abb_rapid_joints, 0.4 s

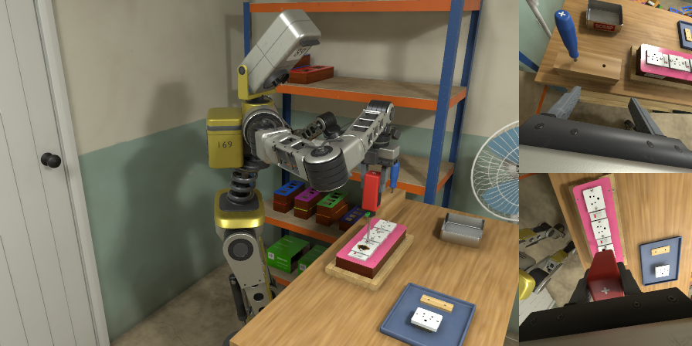R joints 94 73 -77 124 -79 103 2, 341 -288 253, 0 0 -100, 77 -64 0, 42. L joints 35 37 -43 134 -136 87 24, 397 71 164, 46 -42 -79, -68 -74 0, 86. Torso joints 474. Base. Camera -46 -1368 715, 6 93 -36, 100 -7 -1
T_ROB_R: MoveAbsJ [94.3,72.5,-76.7,123.9,-78.9,103.3,2.4], vmax, fine, tool0;
T_ROB_R: g_MoveTo 41.8;
T_ROB_L: MoveAbsJ [35.4,36.6,-42.8,134.1,-135.5,87.1,24.3], vmax, fine, tool0;
T_ROB_L: g_MoveTo 85.9;
Set_torso [473.8];
Set_base [0.0,0.0,0.0];

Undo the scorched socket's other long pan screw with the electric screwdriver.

T_ROB_R: MoveAbsJ [96.1,70.7,-75.3,122.8,-76.8,105.7,5.3], vmax, fine, tool0;
T_ROB_R: g_MoveTo 31.7;
T_ROB_L: MoveAbsJ [35.4,36.7,-42.7,134.3,-135.5,87.1,24.3], vmax, fine, tool0;
Set_base [-0.2,-0.1,0.0];
